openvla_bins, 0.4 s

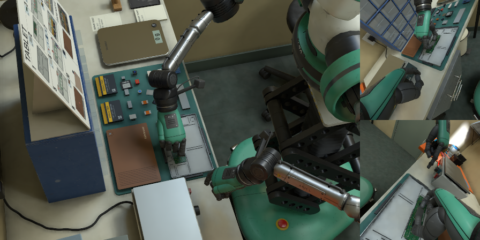R -9 80 1610, -1 57 82, 24 80 -56, 12, tips 18 28 107, 17 65 108, 6 45 64, -10 41 58, -22 41 52. L 129 191 1463, 13 60 79, 95 16 -27, 0, tips 32 -78 94, 29 -110 122, 5 -41 64, -10 -38 59, -22 -37 55. Base. Camera 1370, 1 -58 -82

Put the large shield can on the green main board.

128 129 129 128 127 129 0 128 128 128 128 128 128 128 128 128 128 128 128 128 128 128 128 128 128 128 128 128 0 128 128 128 128 128 128 128 128 128 128 128 128 128 128 128 128 128 128
